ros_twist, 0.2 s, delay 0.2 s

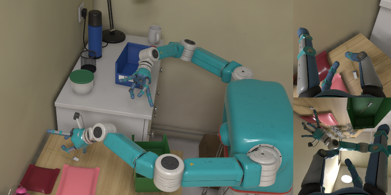R 534 -27 251, 12 92 -39, -70 35 62, 24, tips 0 -19 123, 95 0 110, 0 19 123, -95 0 110. L 785 144 100, 78 -21 -59, 0 -94 34, 24, tips 0 19 123, 92 0 112, 0 -19 123, -96 0 108. Camera 439 1081 1068, 4 -80 -59, -99 -11 9

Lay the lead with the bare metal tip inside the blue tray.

right_twist: {linear: {x: 0.000, y: 0.000, z: 0.000}, angular: {x: 0.00, y: 0.00, z: 0.00}}
right_gripper: {position: 0.024}
right_thumb: {thumb_x: 0.000, thumb_y: 0.000, thumb_z: 0.000}
right_index: {index_x: 0.000, index_y: 0.000, index_z: 0.000}
right_middle: {middle_x: 0.000, middle_y: 0.000, middle_z: 0.000}
right_ring: {ring_x: 0.000, ring_y: 0.000, ring_z: 0.000}
left_twist: {linear: {x: 0.017, y: 0.005, z: 0.002}, angular: {x: -0.10, y: -0.12, z: 0.10}}
left_gripper: {position: 0.024}
left_thumb: {thumb_x: 0.000, thumb_y: 0.000, thumb_z: 0.000}
left_index: {index_x: 0.000, index_y: 0.000, index_z: 0.000}
left_middle: {middle_x: 0.000, middle_y: 0.000, middle_z: 0.000}
left_ring: {ring_x: 0.000, ring_y: 0.000, ring_z: 0.000}
